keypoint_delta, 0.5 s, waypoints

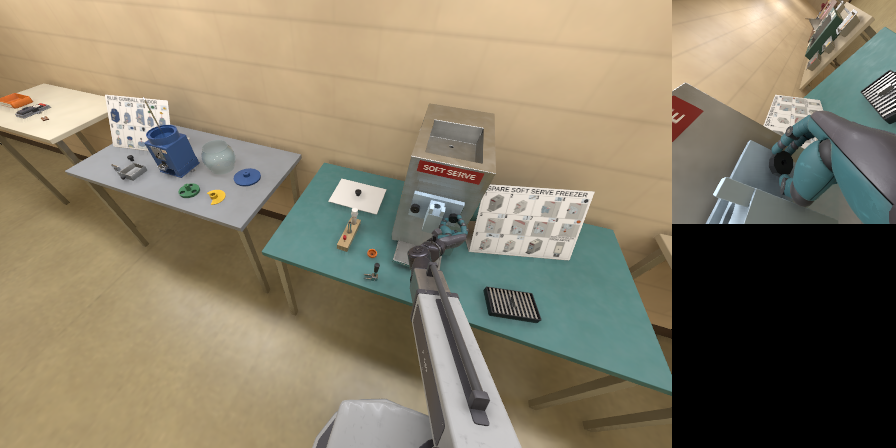R 417 687 634, 23 -4 97, 96 17 -22, 22, tips 0 29 119, 28 60 122, 6 72 123, -8 28 65, -17 31 57. Base. Head 21 48. Camera 961, 0 75 66, 100 0 0

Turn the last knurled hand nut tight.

R501505499479497505523506495t509488502i497518501m500508500r500500503l500500504 B500500500
